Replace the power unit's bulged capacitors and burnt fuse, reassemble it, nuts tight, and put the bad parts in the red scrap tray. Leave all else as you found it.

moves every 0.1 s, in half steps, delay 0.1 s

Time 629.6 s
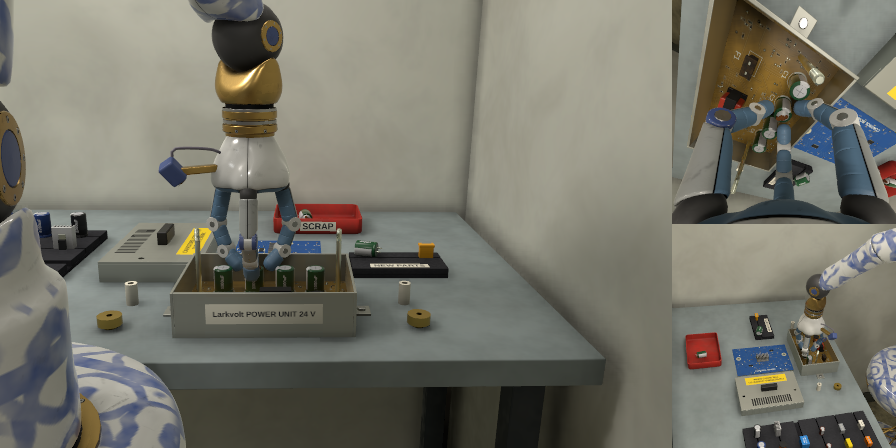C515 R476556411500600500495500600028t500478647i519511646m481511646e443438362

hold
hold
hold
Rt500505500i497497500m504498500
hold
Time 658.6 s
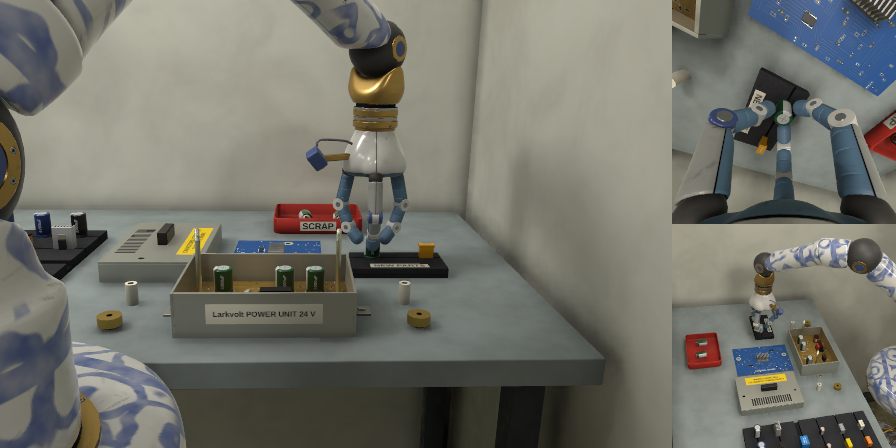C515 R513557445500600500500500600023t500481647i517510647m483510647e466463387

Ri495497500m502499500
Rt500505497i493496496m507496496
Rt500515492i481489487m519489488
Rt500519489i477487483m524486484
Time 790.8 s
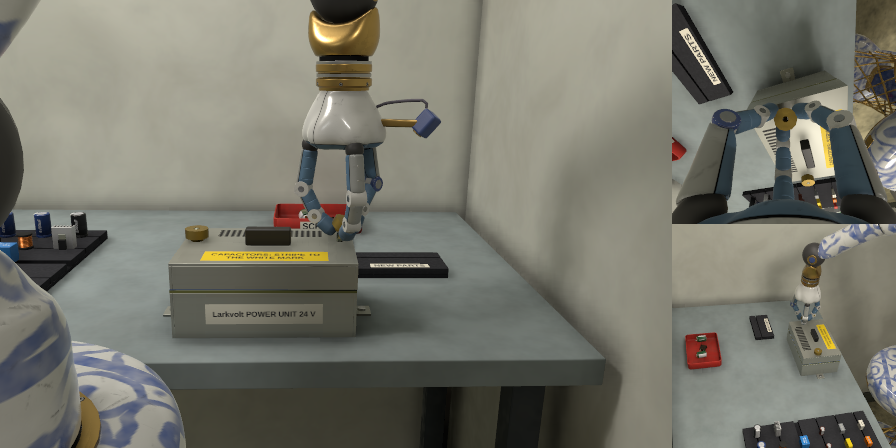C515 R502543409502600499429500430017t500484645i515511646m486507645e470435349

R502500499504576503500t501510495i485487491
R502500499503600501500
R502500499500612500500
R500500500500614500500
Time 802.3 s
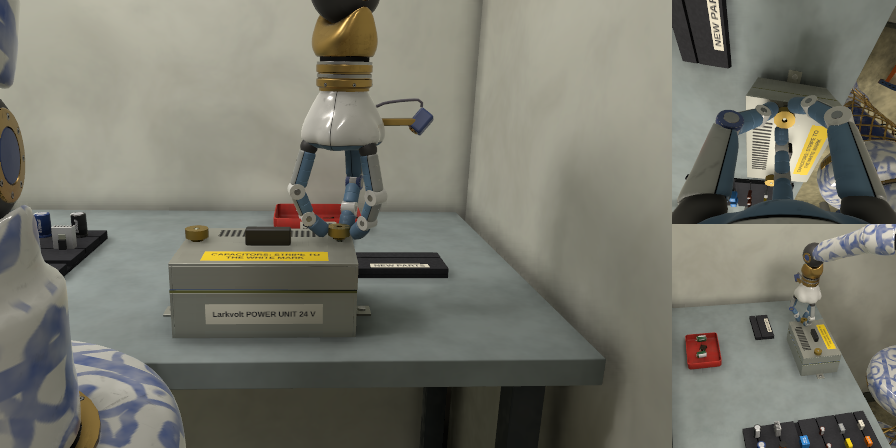C515 R502543409500600500468500405023t500484648i519504646m479509646e444441367

Rt500490498i503507500m494508500
Rt500490499m493507501
Rt500497501i500504501m498502501
Rm501499501
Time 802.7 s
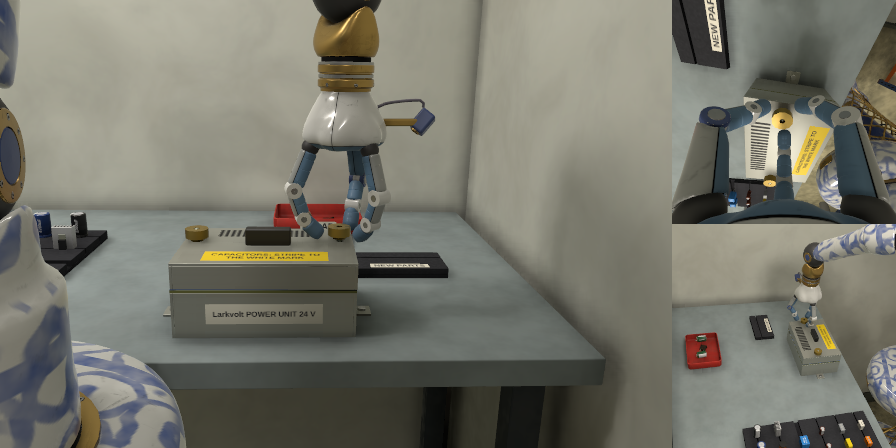C515 R502543409500600500469500405039t500473646i522510646m473516646e444441367

Ri500502500m504497500
Rt500501500m504497500
Rm504497500
R500498500
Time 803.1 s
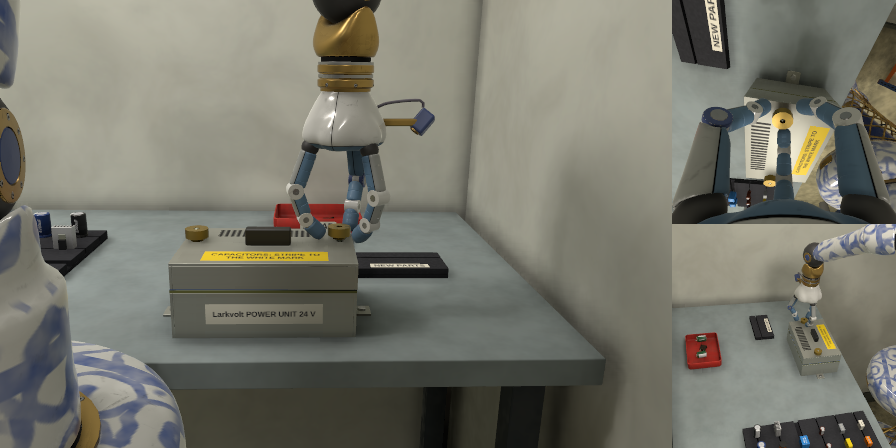C515 R502543409500600500469500405036t500475647i522512646m476514646e444441367

R500494500m502499500
R500490500
R500486500
R500484500
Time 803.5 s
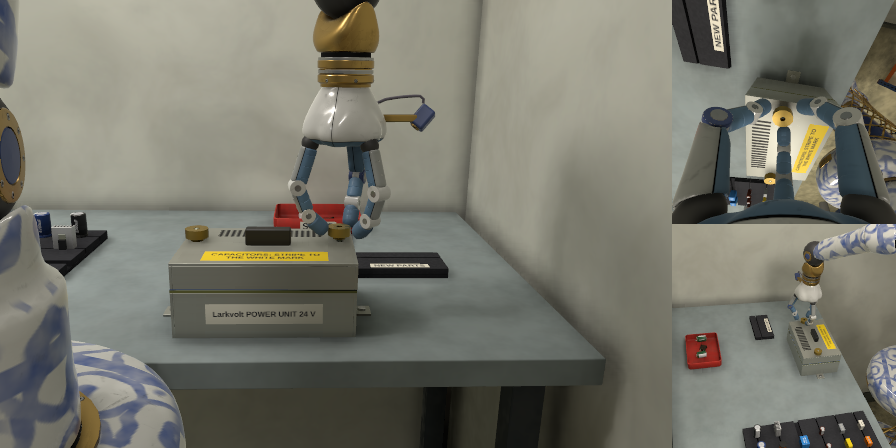C515 R502542409500600500469500405034t500475647i522512646m478512646e444440367

R499480498
R500480500
R500480500
R500484500
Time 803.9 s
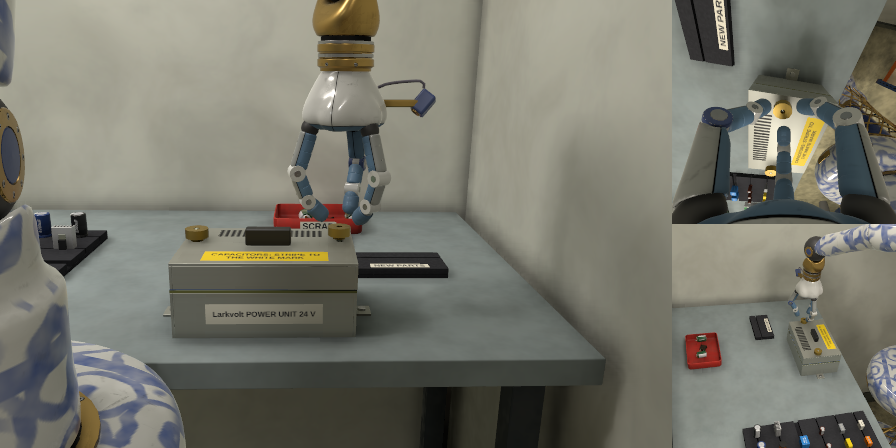C515 R502538409500600500469500405034t500475647i522512646m478512646e444439365

hold
hold
hold
hold
hold
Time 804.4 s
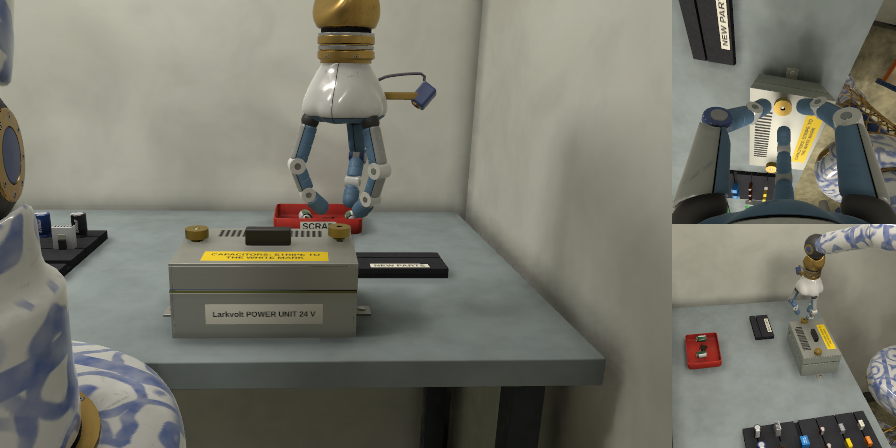C515 R502536409500600500469500405034t500475647i522512646m478512646e444438364

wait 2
R500500500498454501500t500501500i499500500
R502500499498406501500
R502498499500392500500
R500498500500392500500
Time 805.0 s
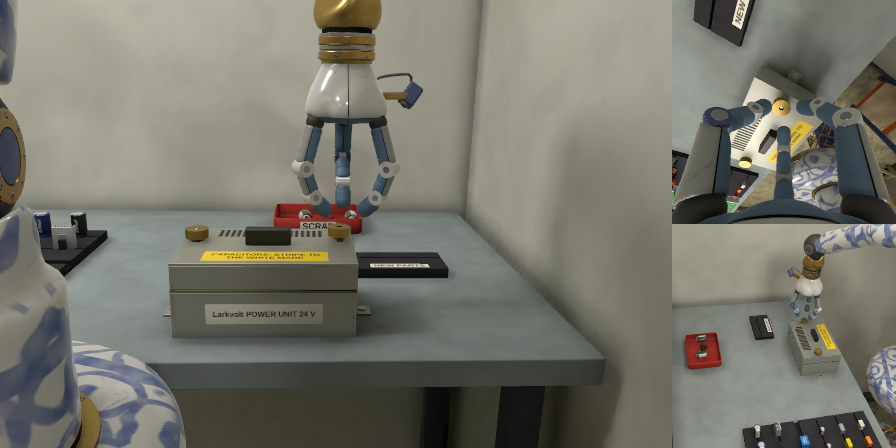C515 R502536409500600500513500401033t500475647i521512646m478512646e446437362

R500500500500390500500
R500500500501390502500
R500500500500390500500
R500498500500390500500
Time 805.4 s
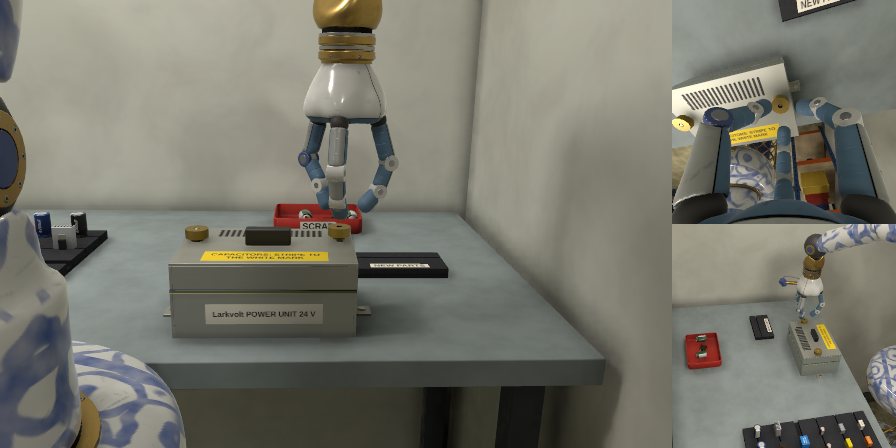C515 R502536409500600500582500443033t500476647i521512646m478512646e451435358

R500500500498390501500
R502500499498392501500
R500500500500392500500
R500498500500390500500
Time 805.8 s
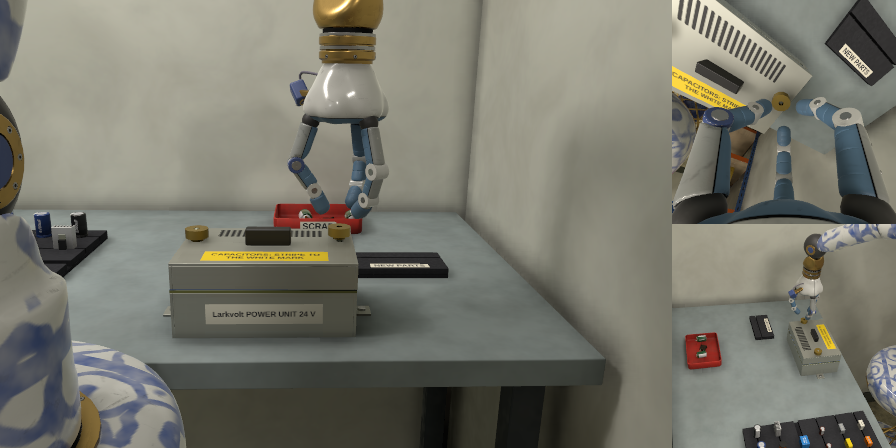C515 R502536409500600500597500522033t500476647i521512646m478512646e455435356

R500500500500390500500
R500500500500390500500
R500500500498390501500
R500498500498390501500
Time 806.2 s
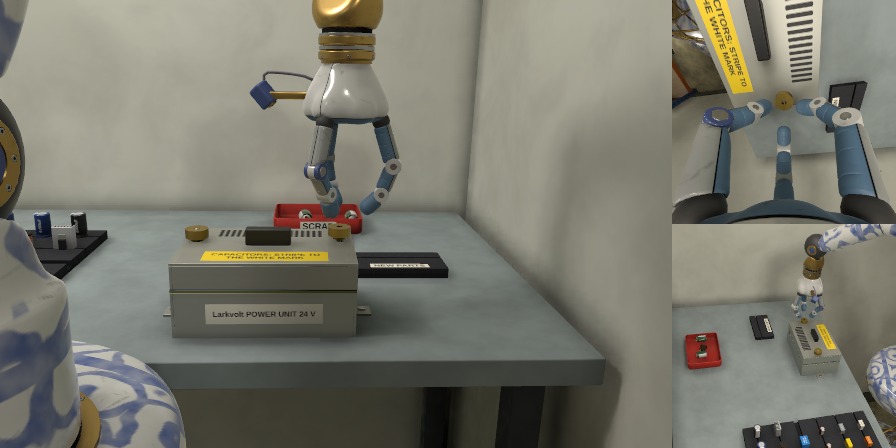C515 R502536409500600500549500587033t500476647i521512646m478512646e458434353

R500500500500392500500
R500500500500392500500
R500500500500390500500
R500500500500390500500
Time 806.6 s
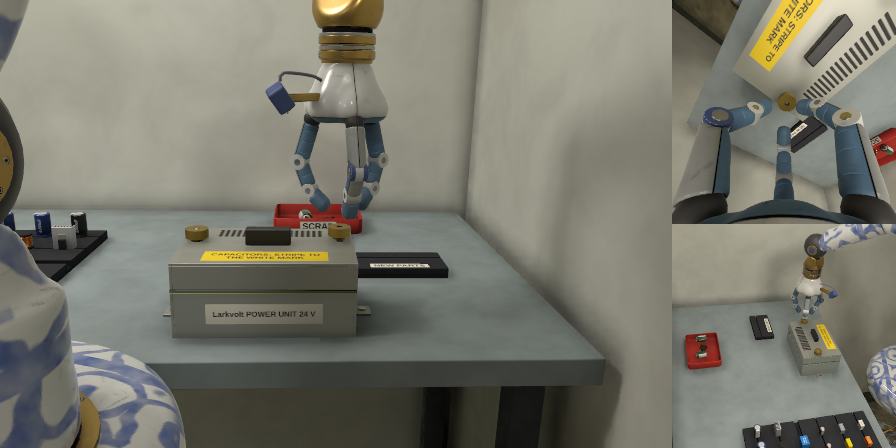C515 R502536409500600500468500595033t500476647i521512646m478512646e460434351

R499500498500390500500
R500500500500390500500
R500500500500390500500
R500498500500390500500
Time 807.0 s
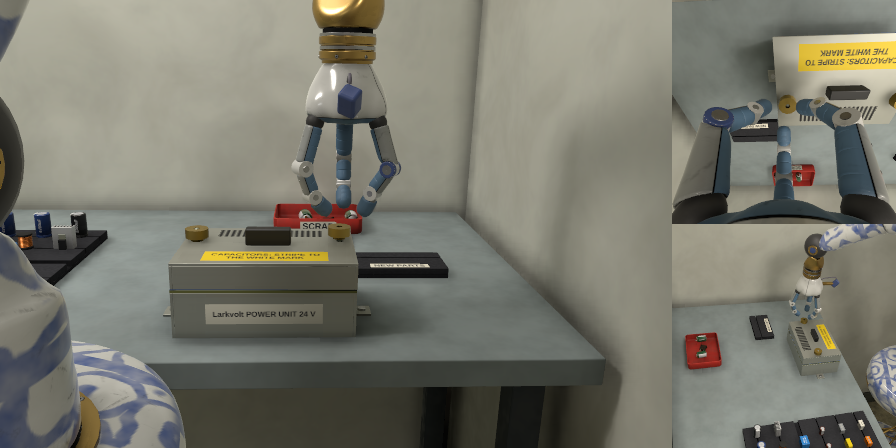C515 R502536409500600501408500540033t500476647i521512646m478512646e463434350

R500498500499390498500e503500498
R500500500499392498500
R500500500500392500500
R502500499498398501500
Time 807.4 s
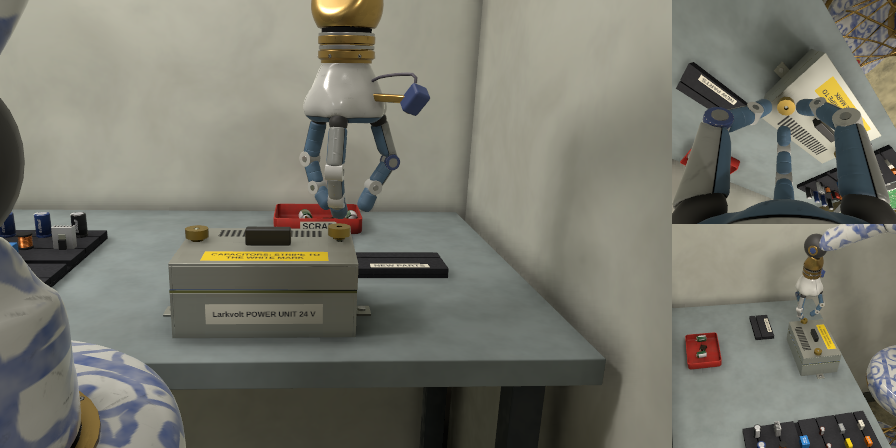C515 R502536409500600500409500459033t500476647i521512646m478512646e464434349

R500500500500436500500
R500500500500478500500
R499498498500496500500
R500500500
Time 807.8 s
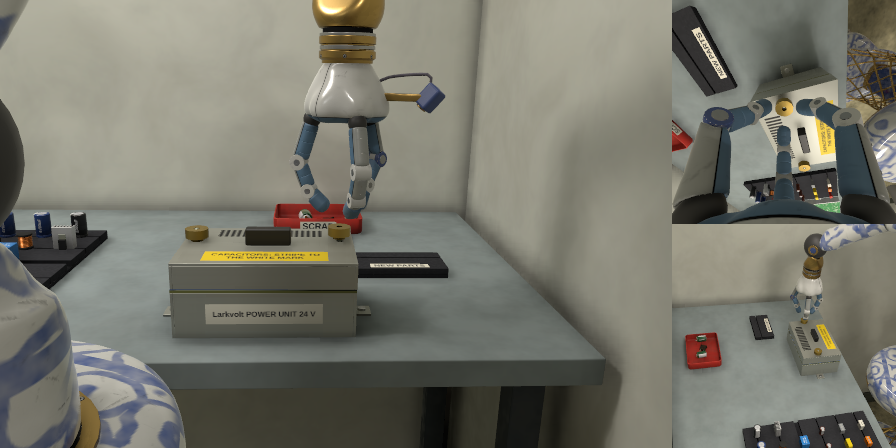C515 R502536409500600500431500427033t500476647i521512646m478512646e466434348

hold
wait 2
R497504502
R494510501
R494516501
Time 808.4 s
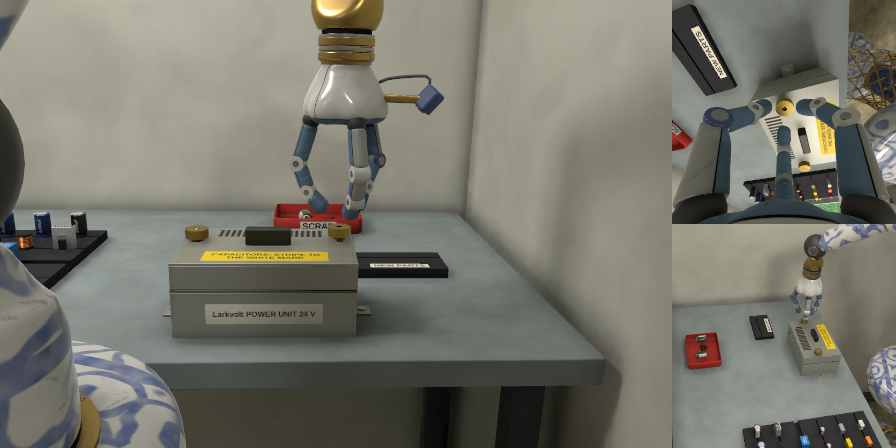C515 R501537409500600500431500427033t500476647i521512646m478512646e466434348

R496520500
R498520501
R498520501
R500518500
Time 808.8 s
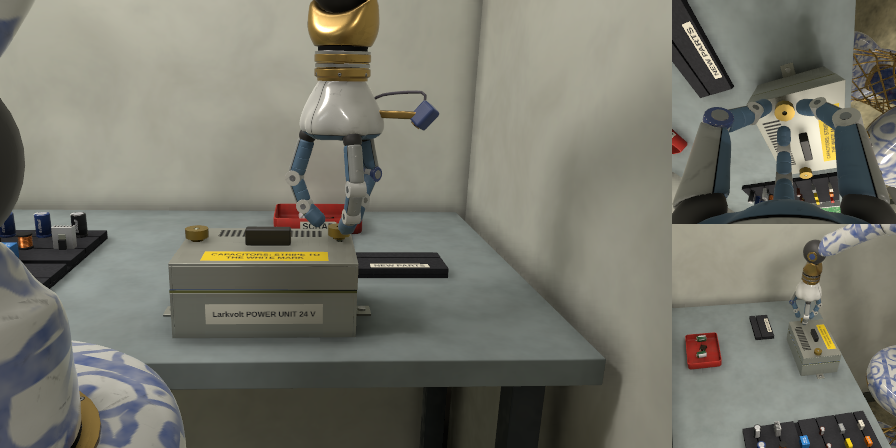C515 R501541409500600500431500427033t500476647i521512646m478512646e467434350

R500512500
R500506500
hold
hold
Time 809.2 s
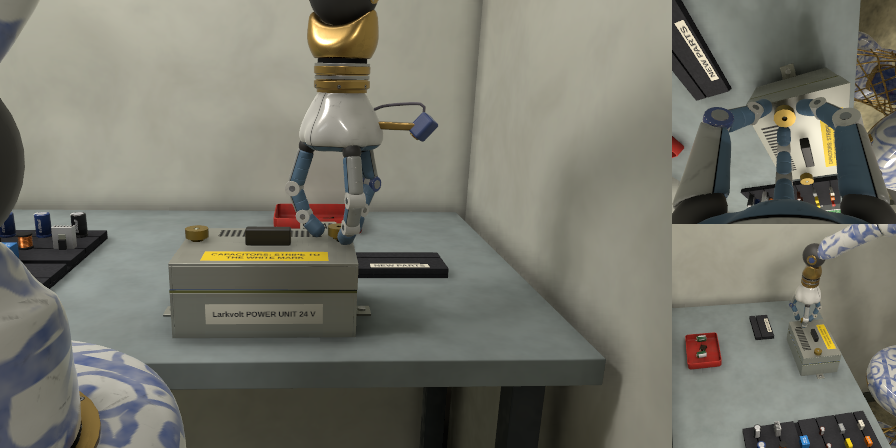C515 R501544409500600500431500427033t500476647i521512646m478512646e467435351

hold
Rt500505500i496498500m504498500
hold
R500498500500502500500t500505500i496498500m504498500
Rt500505500i496497500m504498500
R500500500500502500500t500505500i499499500m504498500
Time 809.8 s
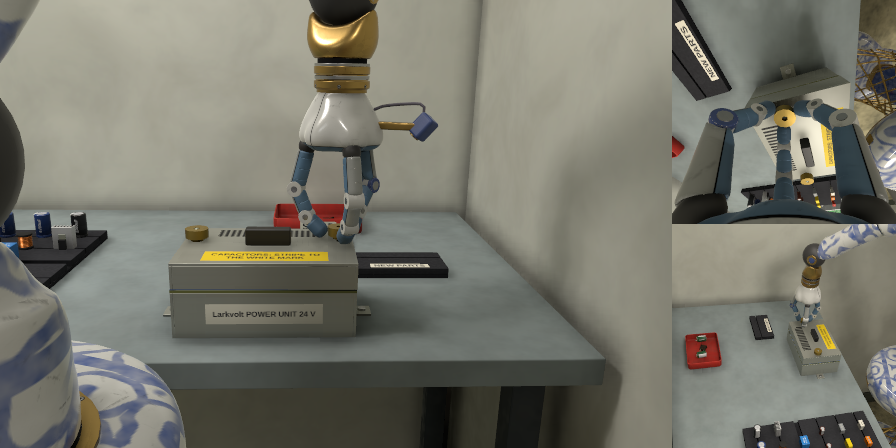C515 R501543409500600500431500428025t500480647i518511647m482511646e467435351

R500500500500512500500t500500499i501500500m504498500
R500500500500550500500t500503498i496497498m503498498
R500500500500588500500t500508496i489494495m508495495
R502500499500606500500t500511496i485492493m511492494
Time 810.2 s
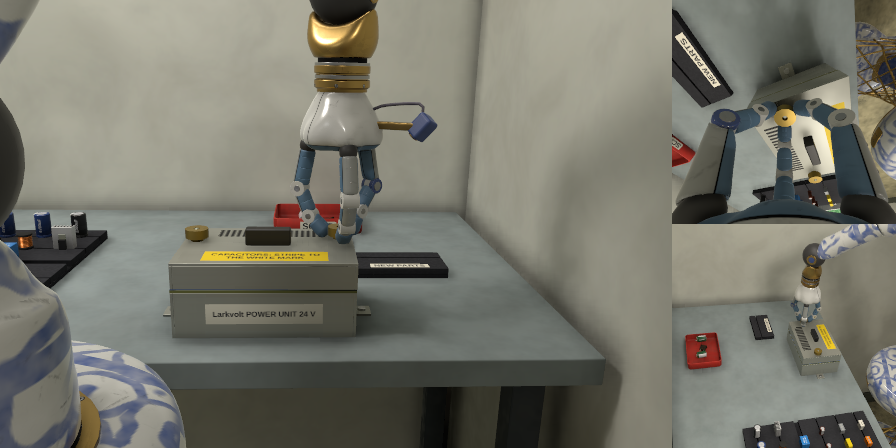C515 R501543409500600500419500441023t500482646i518510647m485510647e467435351

R500498500500610500500t500512495i484492492m512491493
R500498500500610500500t500512494i483492491m513489492
R500498500500608500500t500513494i483491491m514489492
R500498500500608500500
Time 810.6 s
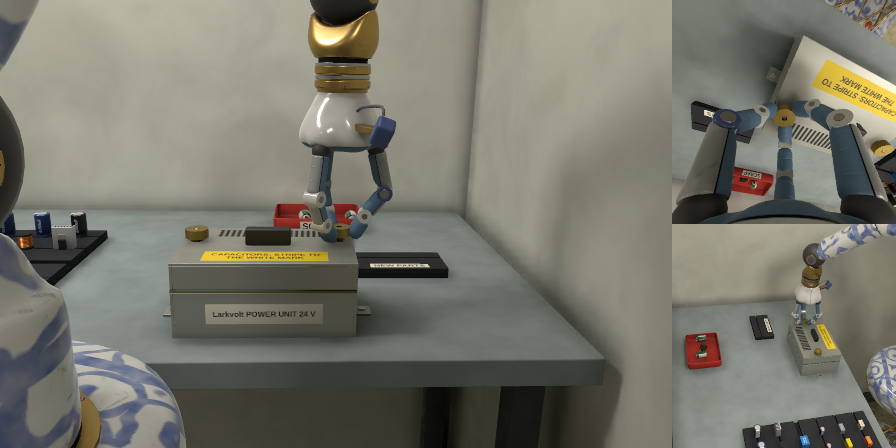C515 R501544409500600500402500518020t500483646i516509646m486510646e464435353

R500498500500610500500
R500498500500610500500
R500498500500610500500e479502512
R500498500500610500500
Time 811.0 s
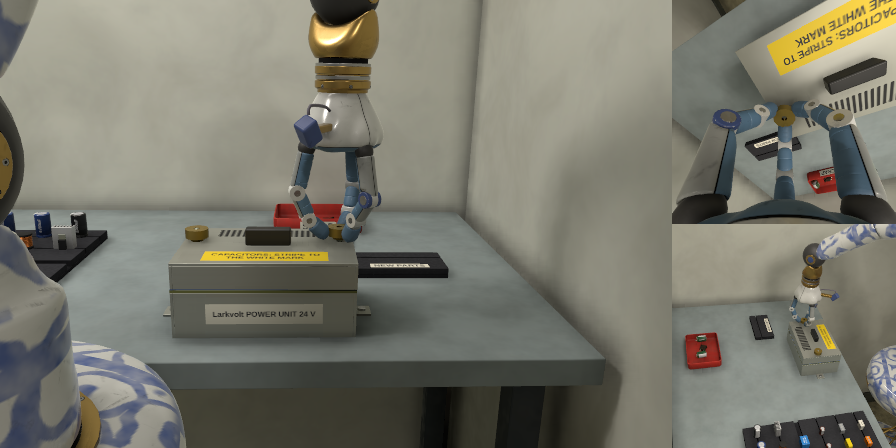C515 R501544409500600500447500585019t500483646i516509646m486510646e462435355

R499498503500610500500m513488491
R501498502500610500500
R500498500502610499500
R500498500502608499500
